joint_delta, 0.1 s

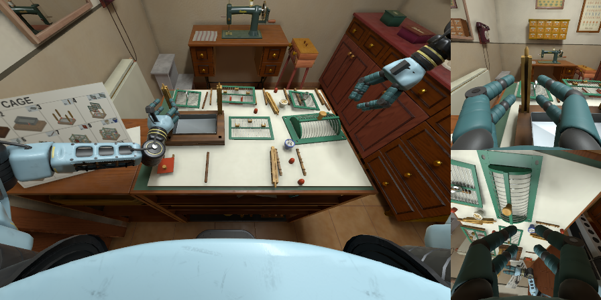R joints 95 60 -84 51 -68 104 -17, 522 -441 210, -1 45 -89, -98 -19 -9, 26, tips 18 -21 130, 19 22 131, -19 21 131, -19 -21 131. L joints 79 58 -116 116 -34 -70 -149, 585 231 137, 100 3 -1, 3 -100 1, 34, tips 19 25 131, 19 -25 131, -19 -25 131, -19 25 131. Torso joints 712. Base. Head 0 57. Camera 124 -1 538, 54 0 -84, 0 -100 0

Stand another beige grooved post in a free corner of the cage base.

R502511499556495500509504t500496500i500503500m500504500r500496500 L517523510530543521492501t500500500i500500500m500500500r500500500 B500500500 E500500
